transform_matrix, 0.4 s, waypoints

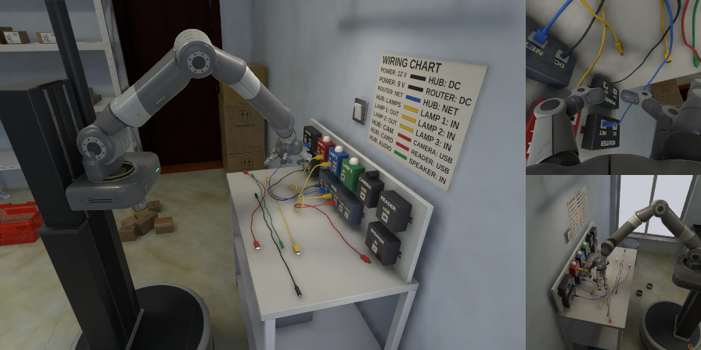R 697 303 140, 27 47 -84, -89 46 -3, 23, tips 0 -24 158, 30 124 157, 0 22 160, -30 119 162. Camera 507 -860 671, 4 89 -45, 100 -4 -1
matrix: -0.376 -0.886 0.271 0.697 -0.751 0.462 0.471 0.303 -0.542 -0.027 -0.840 0.140; gripper: 0.023; thumb: 0.000 -0.024 0.158; index: 0.030 0.124 0.157; middle: 0.000 0.022 0.160; ring: -0.030 0.119 0.162

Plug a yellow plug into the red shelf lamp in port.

matrix: -0.382 -0.908 0.173 0.697 -0.776 0.417 0.473 0.303 -0.501 0.046 -0.864 0.076; gripper: 0.022; middle: 0.000 0.021 0.160; ring: -0.030 0.124 0.156
